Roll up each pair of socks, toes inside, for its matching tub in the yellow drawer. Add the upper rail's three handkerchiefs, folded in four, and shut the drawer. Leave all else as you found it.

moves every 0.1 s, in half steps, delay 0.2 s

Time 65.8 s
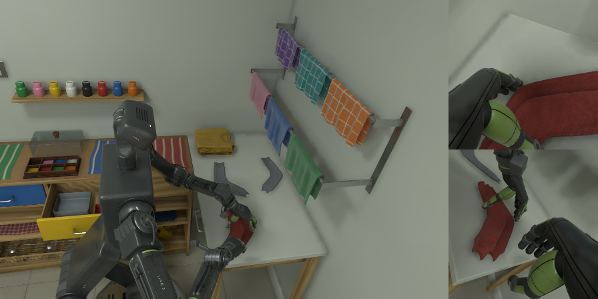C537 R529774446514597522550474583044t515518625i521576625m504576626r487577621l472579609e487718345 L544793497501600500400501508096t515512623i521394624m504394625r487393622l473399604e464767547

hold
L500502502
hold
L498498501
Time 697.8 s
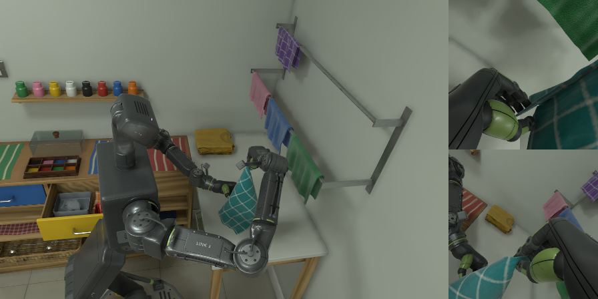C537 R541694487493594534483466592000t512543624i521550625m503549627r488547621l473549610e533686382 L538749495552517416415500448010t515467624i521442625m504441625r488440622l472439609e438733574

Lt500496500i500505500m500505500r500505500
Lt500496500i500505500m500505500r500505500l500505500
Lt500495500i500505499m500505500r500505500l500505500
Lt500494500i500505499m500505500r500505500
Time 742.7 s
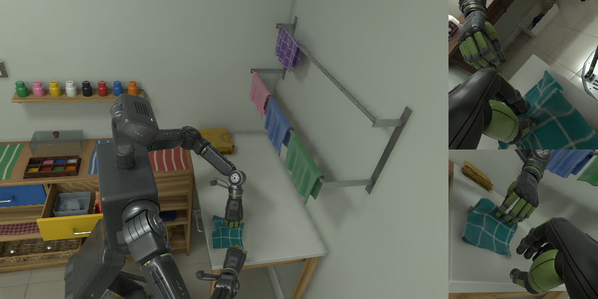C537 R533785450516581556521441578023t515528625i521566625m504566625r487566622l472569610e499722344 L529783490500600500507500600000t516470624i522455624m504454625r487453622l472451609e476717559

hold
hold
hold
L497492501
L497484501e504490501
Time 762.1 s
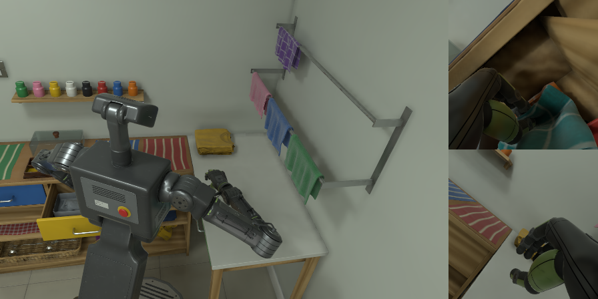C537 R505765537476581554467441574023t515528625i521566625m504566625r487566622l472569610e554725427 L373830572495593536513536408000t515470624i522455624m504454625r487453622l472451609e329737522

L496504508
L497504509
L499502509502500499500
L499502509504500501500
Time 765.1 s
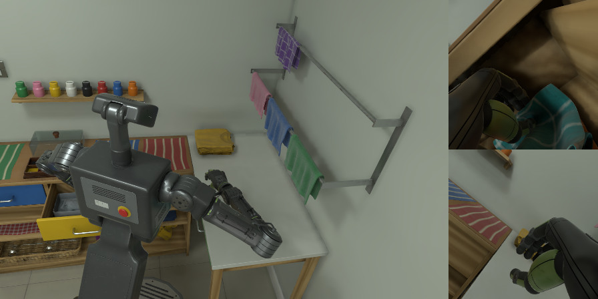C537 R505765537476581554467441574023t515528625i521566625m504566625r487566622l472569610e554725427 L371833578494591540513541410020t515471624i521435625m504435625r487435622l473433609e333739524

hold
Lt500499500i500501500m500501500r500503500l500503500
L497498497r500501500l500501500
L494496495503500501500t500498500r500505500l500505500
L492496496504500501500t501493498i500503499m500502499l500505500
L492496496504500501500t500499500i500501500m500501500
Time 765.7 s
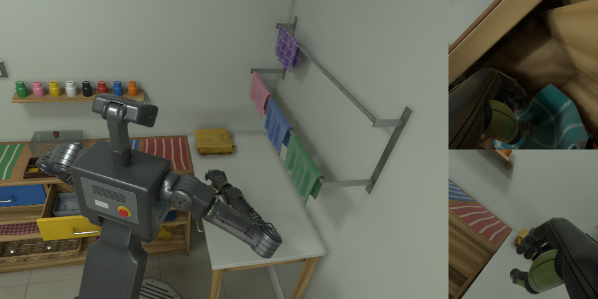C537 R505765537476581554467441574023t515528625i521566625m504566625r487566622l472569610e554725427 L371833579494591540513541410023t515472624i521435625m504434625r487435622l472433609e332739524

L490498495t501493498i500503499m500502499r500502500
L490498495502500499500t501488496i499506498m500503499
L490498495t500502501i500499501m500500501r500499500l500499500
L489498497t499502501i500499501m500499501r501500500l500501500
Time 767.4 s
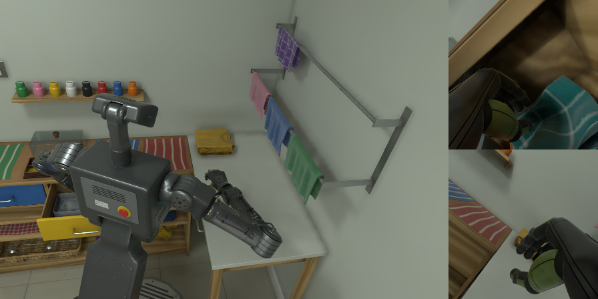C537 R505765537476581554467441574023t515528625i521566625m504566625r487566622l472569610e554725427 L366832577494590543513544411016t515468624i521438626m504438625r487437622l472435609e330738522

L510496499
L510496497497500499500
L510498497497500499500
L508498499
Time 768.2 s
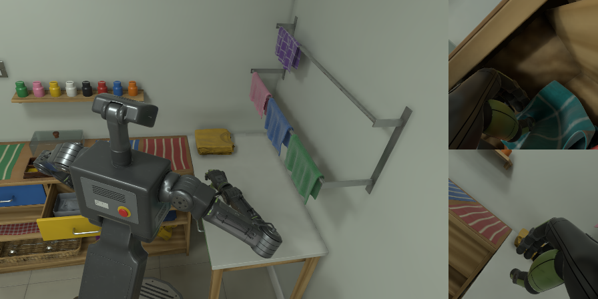C537 R505765537476581554467441574023t515528625i521566625m504566625r487566622l472569610e554725427 L370832577494591541513541410016t515468624i521438626m504438625r487437622l472435609e331739522

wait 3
L497500499499500498500
L498504501497500499500
L496506501497500499500
L498504501497500499500
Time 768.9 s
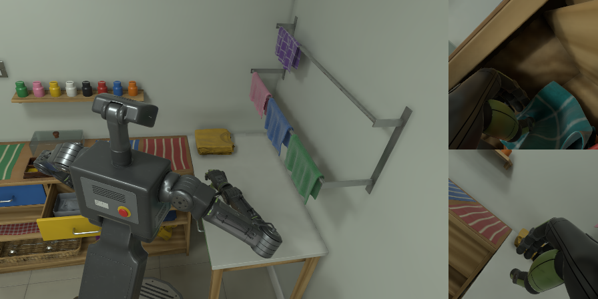C537 R505765537476581554467441574023t515528625i521566625m504566625r487566622l472569610e554725427 L370832577494591540513541410016t515468624i521438626m504438625r487437622l472435609e331739522

L496502499
hold
hold
Lt500497500i500503500m500502500r500503500l500503500
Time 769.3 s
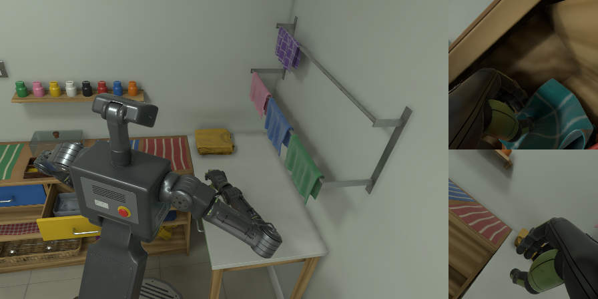C537 R505765537476581554467441574023t515528625i521566625m504566625r487566622l472569610e554725427 L370833577495592539513539409016t515468624i521438626m504438625r487437622l472435609e331739522

Lt500494500i500505500m500505500r500505500l500505500
Li500506500m500505500r500505500l500505500
Lt500495500i500506500m500505500r500505500l500506500
Lt500495500i500506500m500505500r500505500l500506500
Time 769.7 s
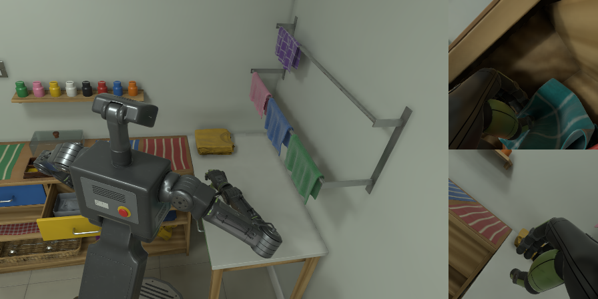C537 R505765537476581554467441574023t515528625i521566625m504566625r487566622l472569610e554725427 L370833577495592539513539409009t515465625i521441626m504441625r487441622l472439609e331739522

Lt500495500i500506500m500505500r500505500l501506500
Lt500495500i500507499m500506500r500506500l501506500
Lt500492499i500508498m500506499r500506500l500506500
Lt500494499i500505498r500505500
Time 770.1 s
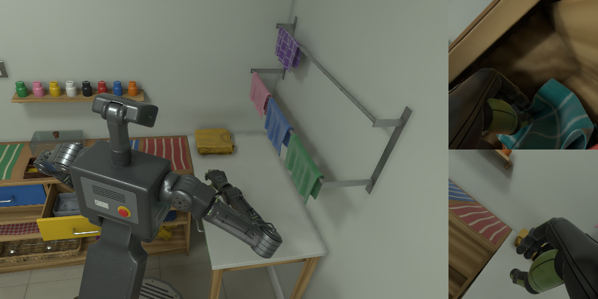C537 R505765537476581554467441574023t515528625i521566625m504566625r487566622l472569610e554725427 L370833577495592539513539409000t515462625i521446627m504446626r487447622l472446609e331739522

Lt501486495i499509497m501505497
Lt502477491i498513495m501507496
Lt503472489i498515494m501508496
hold
Lt503473489
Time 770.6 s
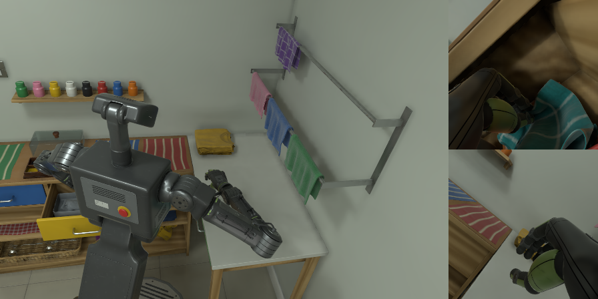C537 R505765537476581554467441574023t515528625i521566625m504566625r487566622l472569610e554725427 L370833577495592539513539409000t515462626i521449626m504448626r487453622l472451609e331739522

hold
Lt503472489
hold
hold
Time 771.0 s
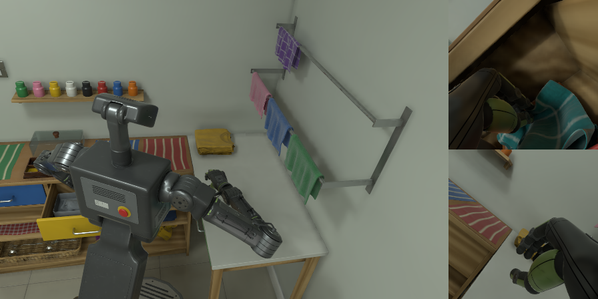C537 R505765537476581554467441574023t515528625i521566625m504566625r487566622l472569610e554725427 L370833577495592539513539409000t514462626i523449626m504447627r487453622l472451609e331739522

hold
hold
hold
hold
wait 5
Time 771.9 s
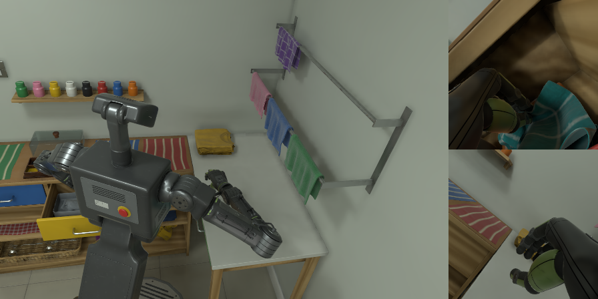C537 R505765537476581554467441574023t515528625i521566625m504566625r487566622l472569610e554725427 L370833577495592539513539409000t511462626i523450625m504446627r487453622l472451609e331739522

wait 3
L500498500502500499500
L500500500504500501500
L500500500506500500500
L499500503507500502500
L497500505509500501500e509506503
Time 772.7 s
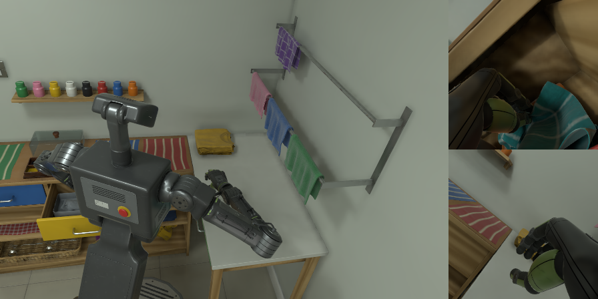C537 R505765537476581554467441574023t515528625i521566625m504566625r487566622l472569610e554725427 L370833577494591540513540409000t511461625i523451625m504446627r487453622l472451609e331739522

L495502506509500501500
L496502508509500501500
L496502508506500500500
L495500506504500501500
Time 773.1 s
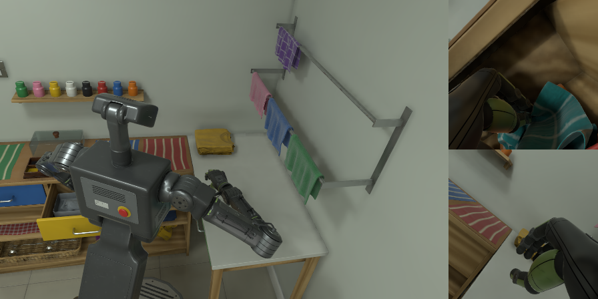C537 R505765537476581554467441574023t515528625i521566625m504566625r487566622l472569610e554725427 L369834578494589545513546412000t511461625i523451625m504446627r487453622l472451609e333741522

L495500506
L497502505502500499500
L499500503502500499500
hold
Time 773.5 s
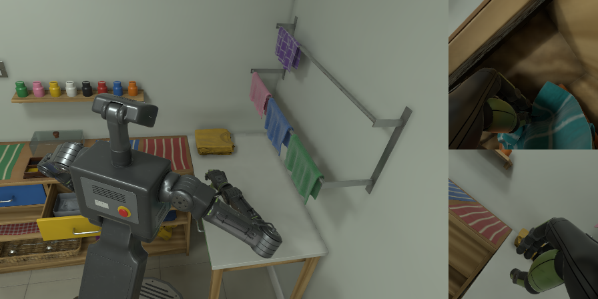C537 R505765537476581554467441574023t515528625i521566625m504566625r487566622l472569610e554725427 L368834580493587548512549414000t511461625i523451625m504446627r487453622l472451609e334742522

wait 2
Lt506476491i497511495m500509495l500499500
Lt505486495i498504498m500505496r500496500l500495500
Lt504497498i499494501m500500497r500492500l500494500
Lt504501499i499494500m501499498r500492500l501494500
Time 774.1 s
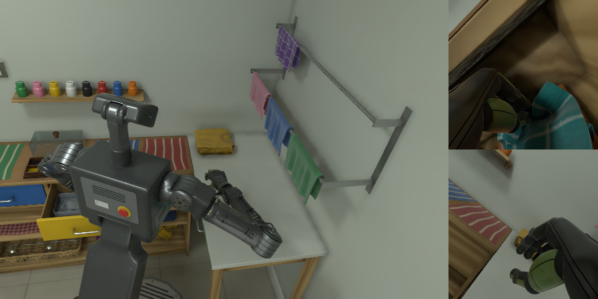C537 R505765537476581554467441574023t515528625i521566625m504566625r487566622l472569610e554725427 L368834580493587549512549414000t511461625i523451625m504446627r487453622l472451609e334742522

Lt504502500i499497499l500495500
Lt503502500r500499500l500497500
Lt501503500i500498500m500498500r500498500l500496500
L499498498t500502500i500499500
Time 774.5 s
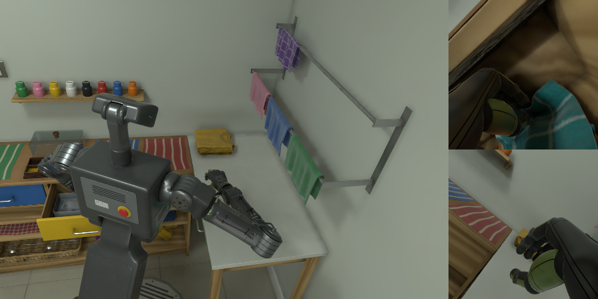C537 R505765537476581554467441574023t515528625i521566625m504566625r487566622l472569610e554725427 L368834580493587549512549414002t515461624i521445626m504445625r487444622l473444609e334742522

L501498496t499504500i500496500m500496500r500496500l500495500
Lt499501500i500499500m500499500r500498500l500498500
L501496496t499504500i500496500m500496500r500496500l500496500
Lt500501500i500499500m500499500r500499500l500499500
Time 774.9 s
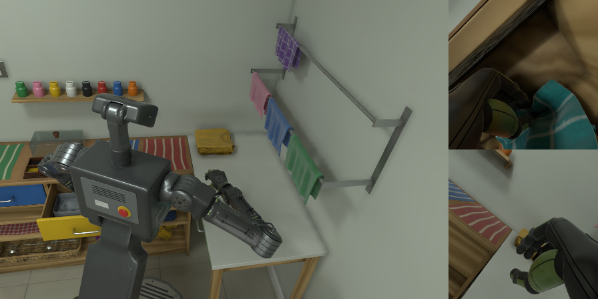C537 R505765537476581554467441574023t515528625i521566625m504566625r487566622l472569610e554725427 L368834580493587549512549414007t516464624i521443625m504442625r487442622l472440609e334742522

L499498496t500503500i500497500m500497500r500497500l500497500
Lt500502500
L499498498i500498500
hold
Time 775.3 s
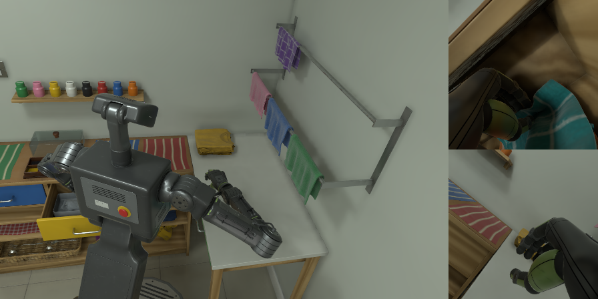C537 R505765537476581554467441574023t515528625i521566625m504566625r487566622l472569610e554725427 L368834580493587549512549414012t515467624i521440625m504439625r487439622l472437609e334742522

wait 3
Lt500502500i500499500m500499500r500499500l500499500
L499496498
L501496496t500503500i500497500m500497500r500497500l500497500
L501496496l500498500
L500494494t500503500i500496500m500496500r500496500l500497500
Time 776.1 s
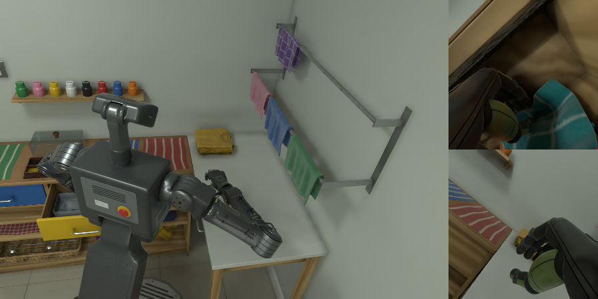C537 R505765537476581554467441574023t515528625i521566625m504566625r487566622l472569610e554725427 L368834579493587549512549414018t515470624i521437625m504437625r487436622l472434609e334742522

L500494494
L500494494501500502500t500504500i500497500m500496500r500497500l500496500
L501494496i500498500
L501494496t501504500i500496500m500497500r500496500l500496500
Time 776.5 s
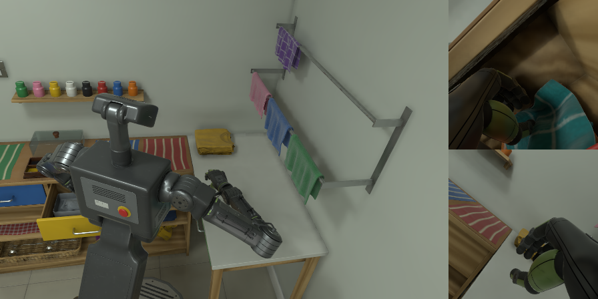C537 R505765537476581554467441574023t515528625i521566625m504566625r487566622l472569610e554725427 L369833578493587549512550414025t514473624i521433625m504433625r487432622l472431609e333742522

L501494496i500497500m500498500
L500496494t500504500i500496500m500496500r500496500l500496500
L500496494t500503500m500497500
L501494496t500504500i500497500m500497500r500497500l500497500
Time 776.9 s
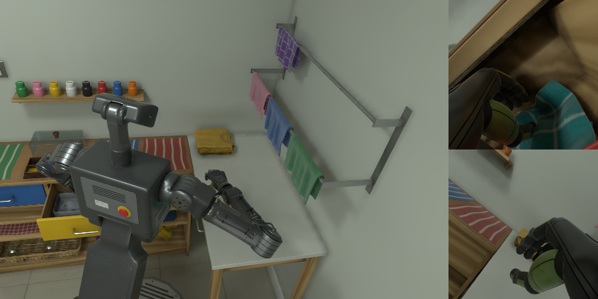C537 R505765537476581554467441574023t515528625i521566625m504566625r487566622l472569610e554725427 L369832578493587549512550414033t515477624i521429625m504429625r487428622l472427609e333741522

L501494496
L501496496i500498500m500498500r500498500l500498500
hold
Lt500501500
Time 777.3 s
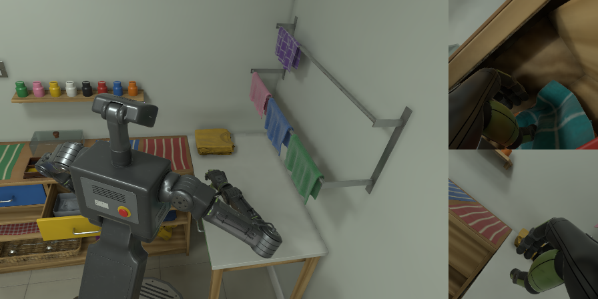C537 R505765537476581554467441574023t515528625i521566625m504566625r487566622l472569610e554725427 L369831577493587549512550414040t515481624i521426625m504426625r487425622l472423609e332741521

L499498498
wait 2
Lt500499500i500501500m500501500r500501500l501500500
Lt500496500r500506500l501506500
L497498499497500499500t501492499i500504500m500502500
L497496497495500497500t500497500i500502500m500501500l500505500
L496496495493500498500t501491498i500505499m500503499r500503500l500503500
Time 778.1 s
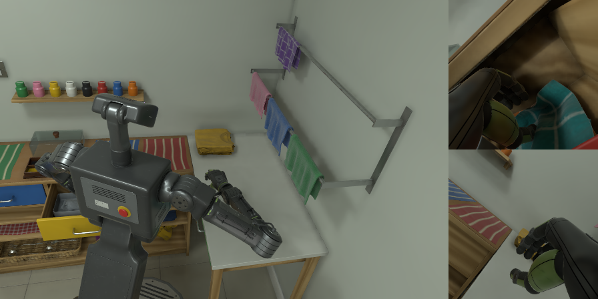C537 R505765537476581554467441574023t515528625i521566625m504566625r487566622l472569610e554725427 L369831576493587549512549414039t515479624i521426625m504426625r487428622l473426610e332741521

L496496493491500499500t500501500i500501500m500501500
L495498491491500499500t500495499i500504500m500502500l500502500
L497498490491500499500t499500502m500504501r500501500
L498496488491500499500t499500501i500503500
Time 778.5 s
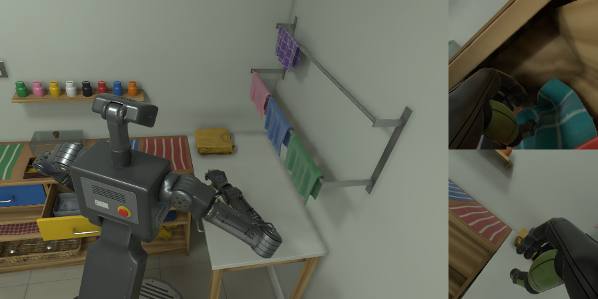C537 R505765537476581554467441574023t515528625i521566625m504566625r487566622l472569610e554725427 L368831575494590544513544411030t516474623i521429625m504428625r487432622l473430610e330739521

L498494488491500499500t500499501i500504500m500505500r500503500l500503500
L499494490493500498500i499500500m500501500r500504500l500504500
L499496490493500498500t501492498i500503499m500502499r500504500l500504500
L501494489t500498500i500501500m500501500r500504500l500504500
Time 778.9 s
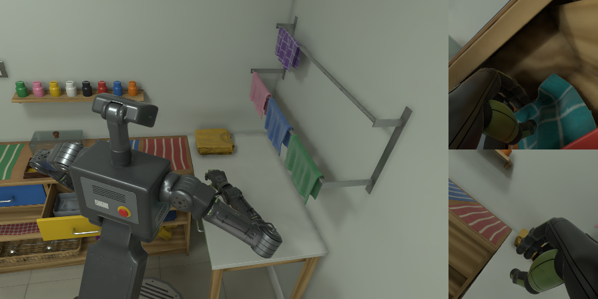C537 R505765537476581554467441574023t515528625i521566625m504566625r487566622l472569610e554725427 L368831573495592538513538408024t515472624i521434625m504433625r487434622l472432610e328737521

L501494489t500493498i500504499m500503499
L501494489498500501500t501488496i500507499m500504499
L501492489t500500501i500503501m500504501
L501490489t499506502i500499501m500500501r500501500l500501500
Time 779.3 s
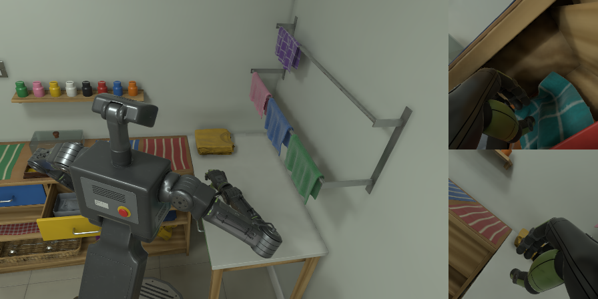C537 R505765537476581554467441574023t515528625i521566625m504566625r487566622l472569610e554725427 L368830570495593535513536407015t516466623i521437624m504435625r487438622l472437610e327735521

L501492489502500499500t499501501i500499500m500501500r500500499l500499500
L501492491t500502501i500500501m500502500l500499500
L501490491503500501500i500501500m500502500r500499500e499496504
L502490493503500501500
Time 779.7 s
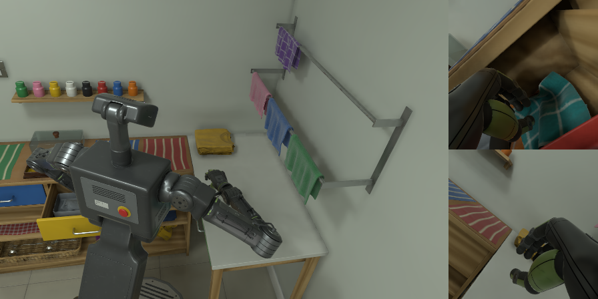C537 R505765537476581554467441574023t515528625i521566625m504566625r487566622l472569610e554725427 L368828568496593535513536407013t515465624i521438625m504437625r487439621l472437610e326734520

L502488493504500499500t500501500
L501488491504500499500
L500490494504500501500
L500490494
